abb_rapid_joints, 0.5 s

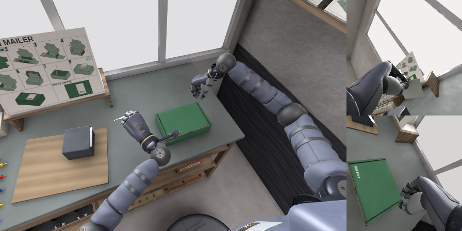R joints 70 38 -55 78 69 -82 1, 636 -228 175, -18 -10 -98, 84 50 -21, 12, tips 15 33 125, 21 60 126, 4 60 125, -12 61 122, -27 63 109. L joints 45 26 -66 105 -42 -82 81, 642 115 196, 82 22 -53, -51 -13 -85, 0, tips 15 -43 123, 17 -52 125, 6 -45 63, -10 -43 56, -22 -42 51. Torso joints 642. Base. Camera 192 187 810, 50 -32 -81, -45 -89 7
T_ROB_R: MoveAbsJ [69.9,37.9,-54.9,78.0,68.7,-82.5,1.1], vmax, fine, tool0;
T_ROB_R: g_MoveTo 12.5;
T_ROB_R: Set_thumb [14.9,32.7,124.5];
T_ROB_R: Set_index [20.8,60.1,125.9];
T_ROB_R: Set_middle [4.0,60.3,125.3];
T_ROB_R: Set_ring [-12.2,61.0,122.0];
T_ROB_R: Set_little [-27.5,63.3,109.3];
T_ROB_L: MoveAbsJ [45.0,25.5,-66.4,104.8,-42.2,-81.6,80.8], vmax, fine, tool0;
T_ROB_L: g_MoveTo 0.0;
T_ROB_L: Set_thumb [14.8,-43.1,123.2];
T_ROB_L: Set_index [17.0,-52.4,124.9];
T_ROB_L: Set_middle [6.3,-45.0,63.0];
T_ROB_L: Set_ring [-10.0,-43.1,55.9];
T_ROB_L: Set_little [-21.9,-42.0,50.8];
Set_torso [642.0];
Set_base [0.0,0.0,0.0];

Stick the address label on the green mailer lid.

T_ROB_R: Set_thumb [15.1,32.7,124.3];
T_ROB_R: Set_index [20.8,60.0,125.9];
T_ROB_R: Set_middle [4.0,60.2,125.3];
T_ROB_L: MoveAbsJ [46.8,19.6,-73.5,104.7,-41.0,-66.9,82.5], vmax, fine, tool0;
T_ROB_L: g_MoveTo 0.6;
T_ROB_L: Set_thumb [18.2,-60.2,116.2];
T_ROB_L: Set_index [20.4,-33.6,116.2];
T_ROB_L: Set_middle [6.3,-45.0,62.9];
T_ROB_L: Set_ring [-10.1,-43.3,55.8];
T_ROB_L: Set_little [-21.2,-41.2,51.4];
